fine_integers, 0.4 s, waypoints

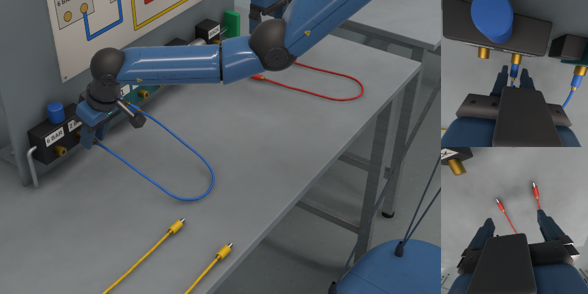R 564 11 122, 0 0 -100, 0 -100 0, 94. L 601 591 94, 38 3 -93, 8 -100 0, 29. Base. Camera -363 1274 955, 52 -60 -61, -76 -65 -1
56402,1068,12169,31411,-1,-9,9400,60145,59127,9375,-30643,-1164,-6020,2863,0,0,0

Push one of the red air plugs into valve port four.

56418,739,12211,31414,-1,-3,9400,59969,59039,9687,-30647,-1154,-6049,4252,0,0,0
